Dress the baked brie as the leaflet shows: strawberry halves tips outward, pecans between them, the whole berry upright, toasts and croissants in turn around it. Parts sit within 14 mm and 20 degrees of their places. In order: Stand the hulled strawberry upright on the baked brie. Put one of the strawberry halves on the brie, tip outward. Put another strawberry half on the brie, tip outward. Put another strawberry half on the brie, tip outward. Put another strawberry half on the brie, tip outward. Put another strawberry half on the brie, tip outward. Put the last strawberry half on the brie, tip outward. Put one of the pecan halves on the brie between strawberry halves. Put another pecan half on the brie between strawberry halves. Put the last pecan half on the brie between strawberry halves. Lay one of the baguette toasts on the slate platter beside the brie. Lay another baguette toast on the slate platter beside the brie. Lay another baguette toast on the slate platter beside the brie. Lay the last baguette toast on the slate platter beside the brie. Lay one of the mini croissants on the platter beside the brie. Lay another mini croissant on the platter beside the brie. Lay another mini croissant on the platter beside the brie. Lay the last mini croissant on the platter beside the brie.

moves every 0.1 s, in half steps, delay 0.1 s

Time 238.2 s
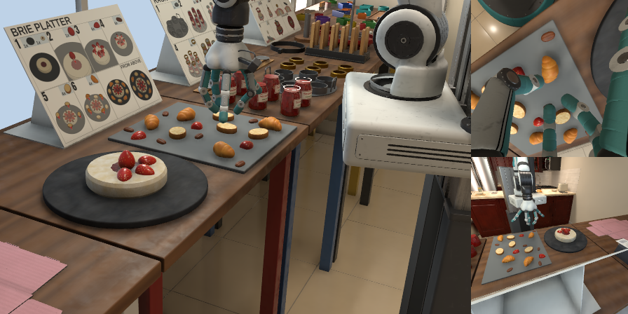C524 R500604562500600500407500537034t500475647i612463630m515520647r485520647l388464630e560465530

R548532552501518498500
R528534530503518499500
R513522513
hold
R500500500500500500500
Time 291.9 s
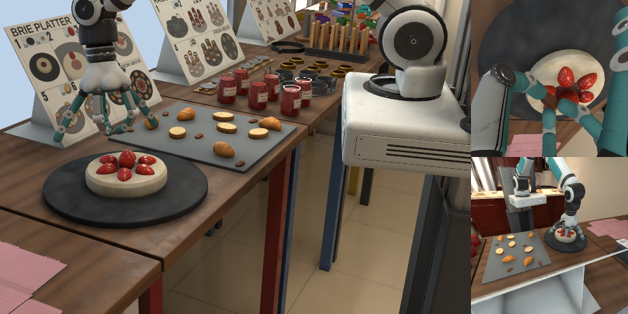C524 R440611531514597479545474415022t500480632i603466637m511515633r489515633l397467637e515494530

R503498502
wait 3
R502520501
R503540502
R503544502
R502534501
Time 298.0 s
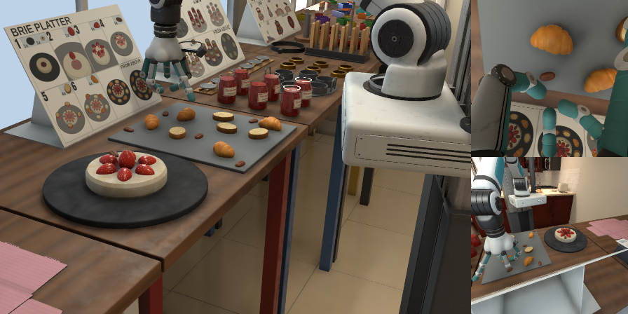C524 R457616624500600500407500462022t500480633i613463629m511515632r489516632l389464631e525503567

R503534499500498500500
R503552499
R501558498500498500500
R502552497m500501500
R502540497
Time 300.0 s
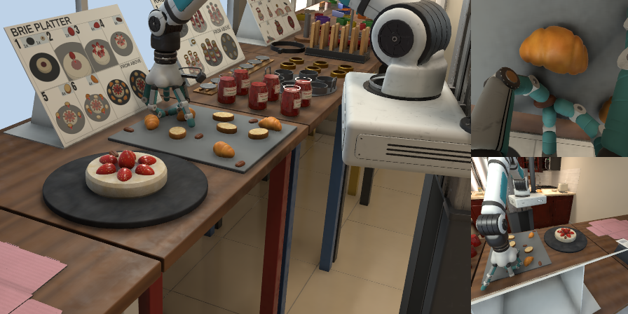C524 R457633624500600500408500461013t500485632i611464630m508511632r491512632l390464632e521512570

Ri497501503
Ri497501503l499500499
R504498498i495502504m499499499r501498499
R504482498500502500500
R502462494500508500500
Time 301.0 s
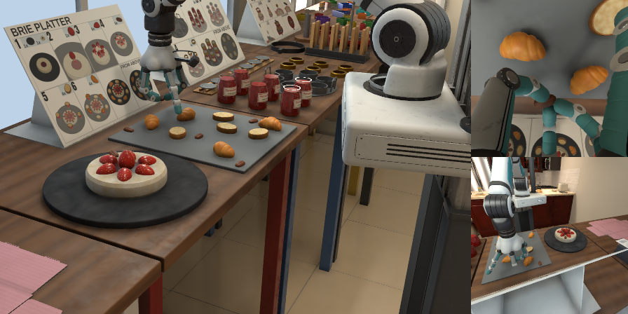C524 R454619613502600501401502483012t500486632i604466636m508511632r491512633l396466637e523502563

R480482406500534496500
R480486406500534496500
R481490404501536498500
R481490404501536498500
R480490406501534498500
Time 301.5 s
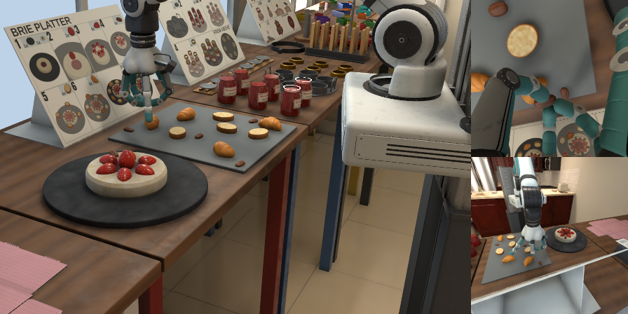C524 R449615588505600501401504517012t500486632i604466636m508511632r491512633l396466637e521495551

R480490406500534496500
R479490406500536496500
R479490406501536498500
R481490407503536499500m499500500
R481490407502534497500
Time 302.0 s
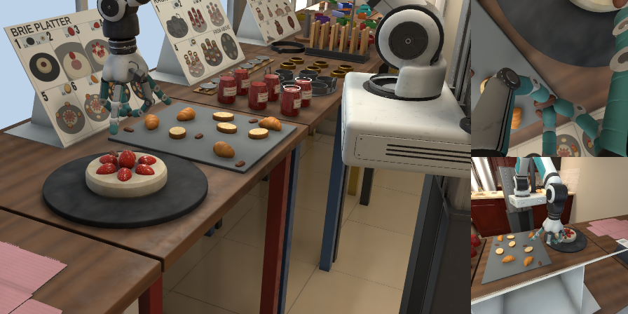C524 R443613562508600501412506548012t500486632i604466636m508511632r491512633l396466637e518492539

R480490406502534497500
R479492406502536497500
R479490406503536499500
R480490409503534499500
R480492409502534497500
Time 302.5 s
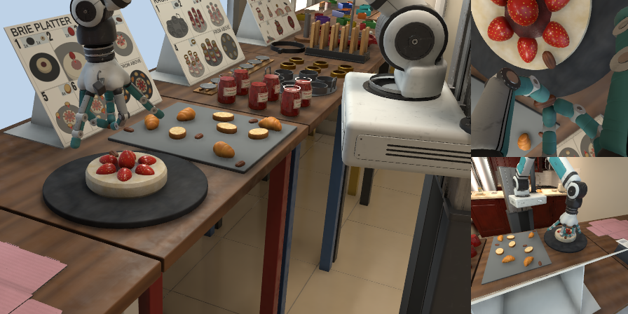C524 R437611537510599501433506574012t500486632i604466636m508511632r491512633l396466637e516492527

R481496414502536497500
R483500423504536498500
R490504441504534498500
R493508462504532498500
R497506482503520499500
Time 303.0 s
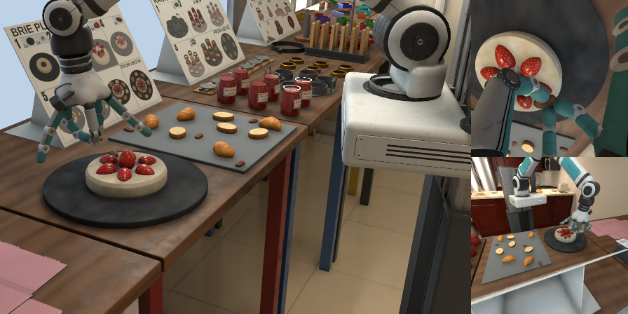C524 R432611516514599501460504592012t500486632i604466636m508511632r491512633l396466637e512496518

hold
hold
R503498502497500501500
hold
R502498501500500500500
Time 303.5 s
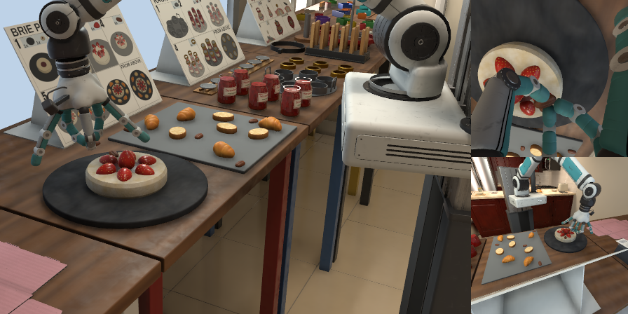C524 R432612515514599501466504594012t500486632i604466636m508511632r491512633l396466637e511497517

R502498501
hold
Rm501500500r502497497
hold
R504498505
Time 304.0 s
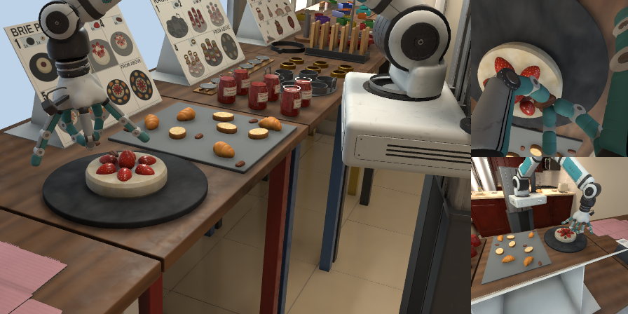C524 R432612515514599501466504594012t500486632i604466636m508511632r491512633l396466637e511497517

R503498507m499499499r502498498
hold
hold
hold
R503520499
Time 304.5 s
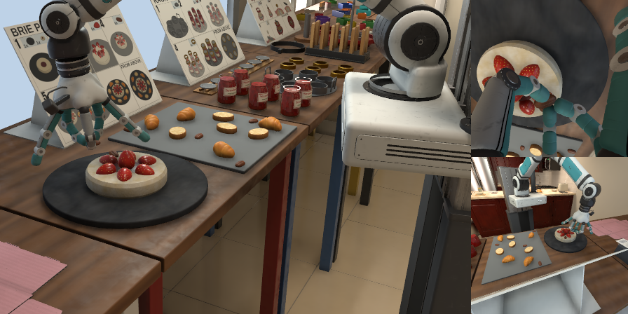C524 R432612516514599501466504594012t500486632i604466636m508511632r492512632l396466637e511497517

R503540499
R502544501
R501534503
R503522502
R504512500m500499500r501498498l497499498
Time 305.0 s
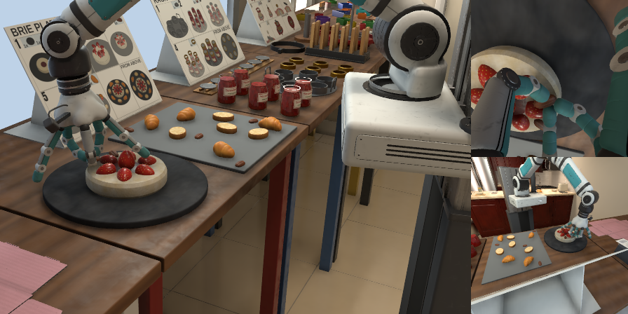C524 R432621515514599501466504594012t500486632i604466636m508511632r492512632l396466637e508501517

R502504501t500501500m500499500r500499500l499500499
Rt500499500m500501500r500501500l501500500
Rl501500501
Rt500498500m501501500r499501500l503501502
Rm501502500r499501500
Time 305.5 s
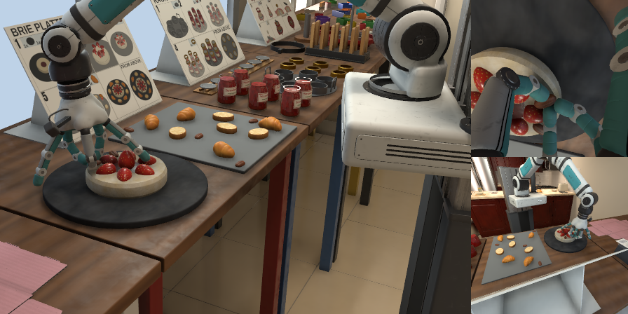C524 R432622515514599501466504594014t500485633i604466636m508512632r491513633l396466636e507502517

Rt500496500i503499498m503503500r497503500l497499497
Rt500496500i506498495m503504500l492498494
Ri507498494l491497493
Ri506498495l494498495
Rl497499497
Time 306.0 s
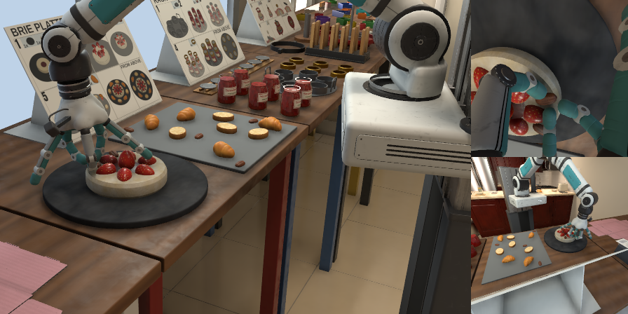C524 R432622515514599501466504594023t500480633i610465632m511516632r489516633l390464632e507502517

hold
Rl498499498
Rl497499497
hold
R503496502
R503480502
R503460507499496502500
R504448531498490503500
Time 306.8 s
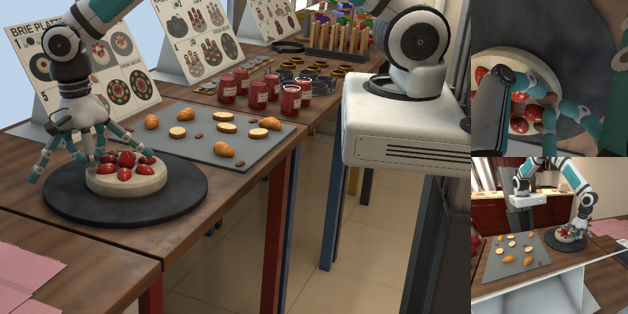C524 R432621515514599501466504594024t500480633i613464630m512516632r488516633l389464631e508501517

R507448559498482503500t500498500m501501500r499502500
R510462585498478503500t500495500m503504500r497504500
R511480597498478503500t500495500r497504500
R510494604497478505500
R510500604497478505500
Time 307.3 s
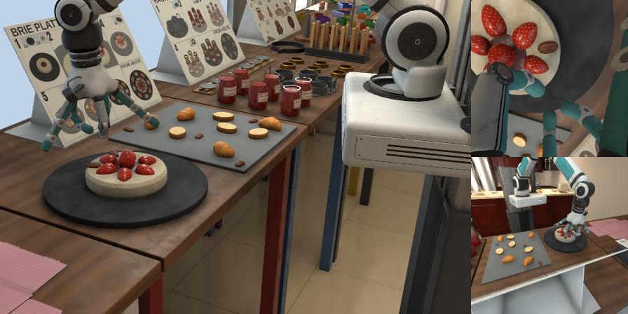C524 R433611532511599501451504587031t500476633i613464630m514519632r486519633l389464631e513495524

R510504604498478503500
R510504604500478504500
R510502604500478504500
R511502602500478504500
R511504602500478504500
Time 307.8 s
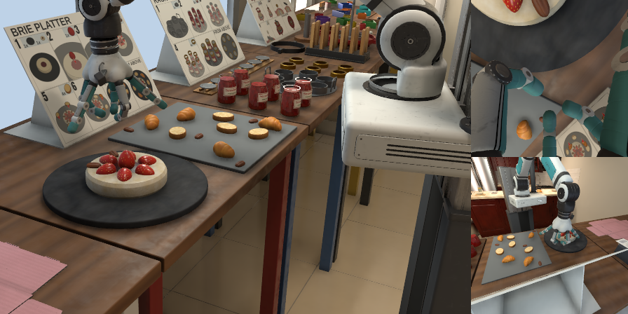C524 R435612559506600500434504575034t500475633i613464630m515520632r485520633l389464631e515495537

R511506602500478504500
R511506597500478504500
R509508589500478504500
R507514566501478506500
R505516544501480506500
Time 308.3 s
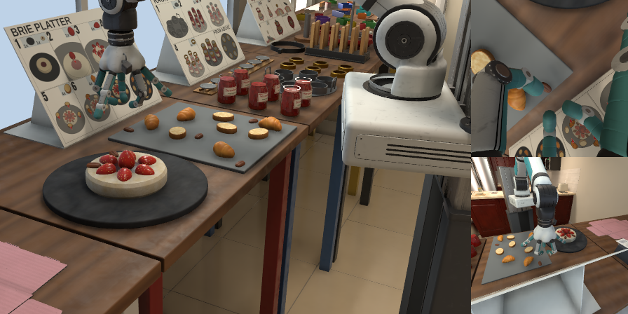C524 R437614586503600500420502560034t500475633i613464630m515520632r485520633l389464631e516500549

R504510519501488503500
R503502507
hold
hold
hold
hold
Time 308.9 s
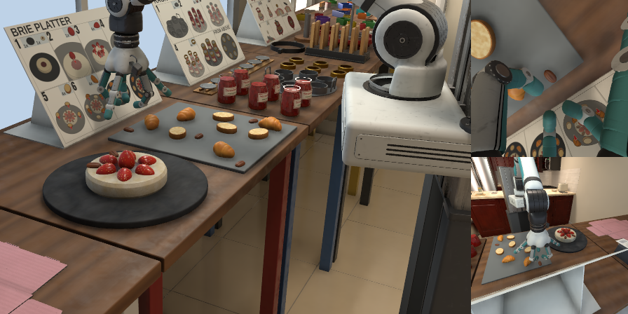C524 R438616592500600500414500552034t500475633i613464630m515520632r485520633l389464631e516502552

R501498498
hold
R501498498
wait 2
R503514499499502502500
R503532499499504502500
R503550499500506500500
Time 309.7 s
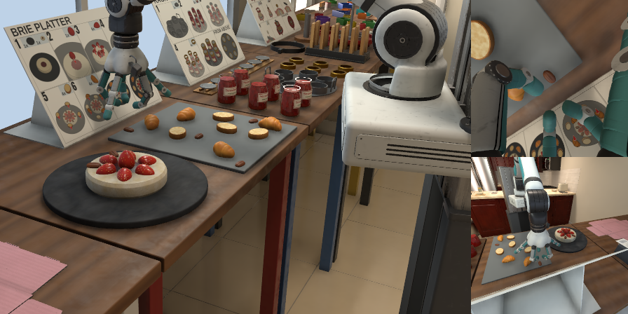C524 R437617592500600500415500552034t500475633i613464630m515520632r485520633l389464631e515502552

R501558498500506500500
R501554498500504500500
R503542499
R503526499
R503514499
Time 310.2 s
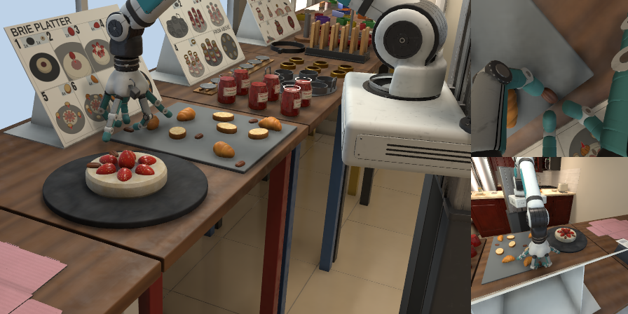C524 R437631591500600500417501556034t500475633i613464630m515520632r485520633l389464631e512509554

R502506501
hold
R503500499
Rt500502500m499499500r501499500
Rt500505500m497496500r503496500
hold
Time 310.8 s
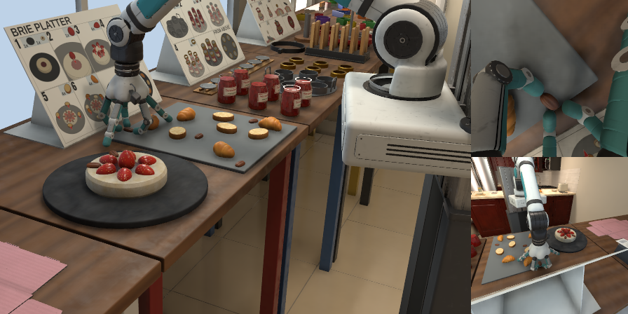C524 R437633591500600500417500556032t500476632i613464630m514520632r486520632l389464631e511511554

Rt500504500r502496500
Rt500504500m497496500r502496500
Rt500504500r502496500
Rt500499500m500500501r500501500
Rt500501499i499500501m499499499r501499499l500500499
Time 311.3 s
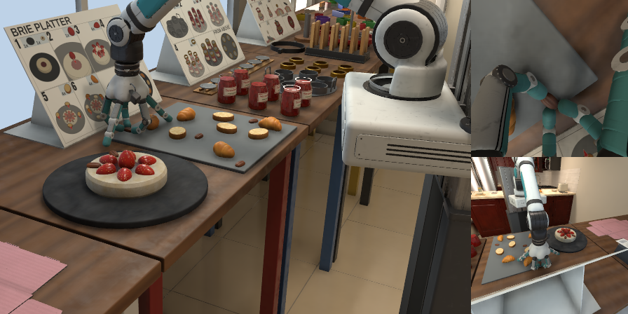C524 R437633591500600500417500556022t500481633i613464630m511515633r489515633l389464631e511511554

Ri497501502l501500501
Rt500502499i497501503r502498499l502501502
Ri497501503
Ri495501504l501500501
Ri498501502
R503496499
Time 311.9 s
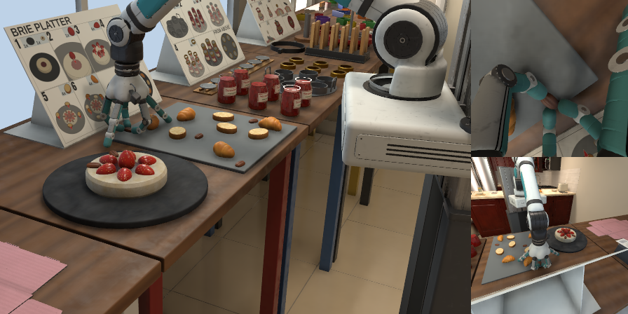C524 R437633591500600500417500556022t500481632i608465633m511515632r489515632l391465633e511511554

R503480499502502501500i499500500
R503458495502504501500i499500500
R506434475503508502500
R512424451505512503500i498501502
R520434425506512506500
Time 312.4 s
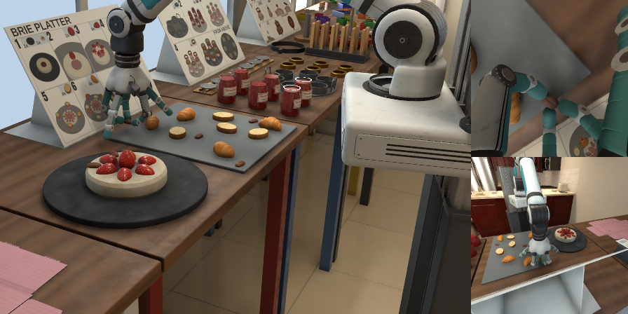C524 R438626589499600501419499558022t500481632i606465635m511515633r489515633l392464633e514504552

R524454406506514506500
R525472397505514503500
R525482395505514503500i500500499
R528488394504514505500
R528488394504514505500
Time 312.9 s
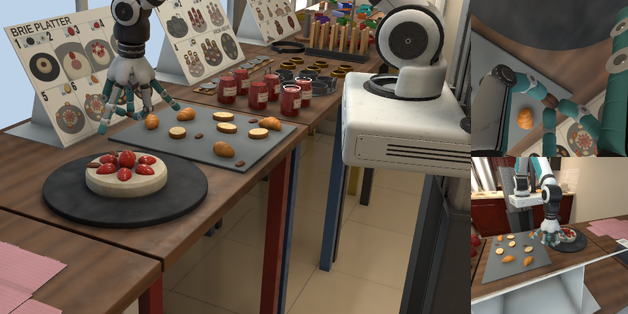C524 R444615565495600507427491568022t500481632i604467637m511515633r489515633l392464633e522487537

R528486394504514505500i500499500
R528486394504514505500
R528488394504514505500
R526488396506514506500
R526488396505514508500
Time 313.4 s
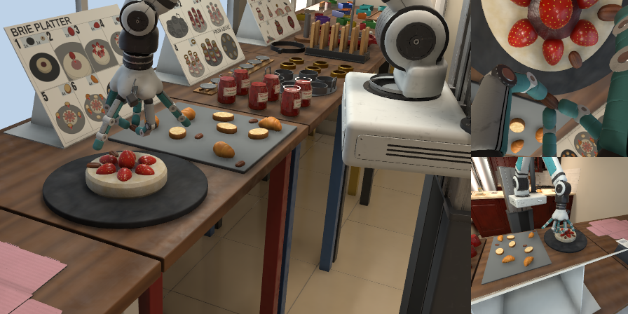C524 R451612536491599513437484576022t500481632i604466636m511515633r489515633l392464633e529479523

R528488397503514507500
R528492401503514507500
R524496406503514507500
R519504426503514507500
R514510452501512506500
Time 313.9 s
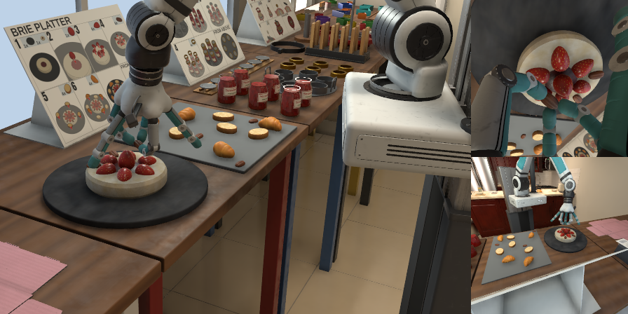C524 R457609509487597519449477583022t500481632i604466637m511515633r489515633l392464633e535475510

R510508478501508503500
hold
hold
hold
hold
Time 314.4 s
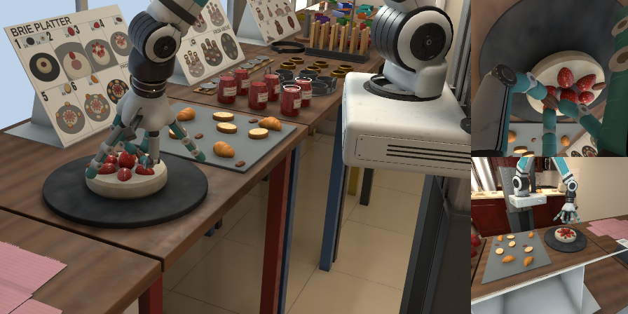C524 R459611502486597521455474586022t500481632i604466637m511515633r489515633l392464633e535476506

hold
R501498503
R502498504
hold
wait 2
R502520501
